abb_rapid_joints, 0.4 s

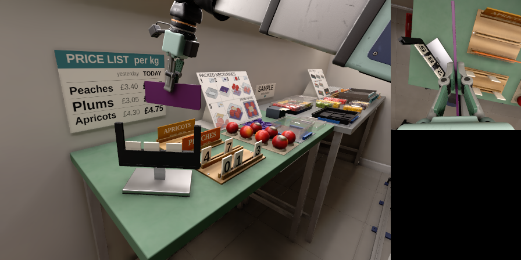R joints 90 108 103 97 3 -92 -11, 66 -688 252, 6 -27 -96, -98 -20 -1, 3. Torso joints 639. Base. Camera 423 -257 321, -69 -64 -33, -69 72 3
MoveAbsJ [89.8,107.9,102.6,96.8,3.3,-92.4,-10.7], vmax, fine, tool0;
g_MoveTo 3.0;
Set_torso [638.7];
Set_base [0.0,0.0,0.0];

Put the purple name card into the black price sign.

MoveAbsJ [85.8,108.3,87.3,81.6,10.0,-94.5,-34.5], vmax, fine, tool0;
g_MoveTo 0.0;
Set_base [-0.1,0.0,0.0];
